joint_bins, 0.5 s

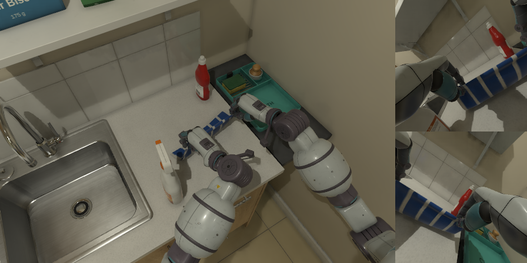R joints 16 28 8 114 29 -50 2, 705 -390 101, 54 3 -84, 84 5 54, 0, tips 22 50 153, 30 67 155, 6 62 154. L joints 49 4 -62 102 -31 -89 61, 693 -162 102, 54 12 -83, -83 -5 -55, 0, tips 22 -53 151, 31 -71 155, 6 -66 152. Torso joints 548. Base. Camera 250 103 934, 47 -32 -82, -59 -81 -3

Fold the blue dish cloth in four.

105 131 133 139 129 110 130 0 128 128 128 128 128 128 128 128 128 110 128 127 138 139 114 125 0 128 128 128 128 128 128 128 128 128 128 128 128 128
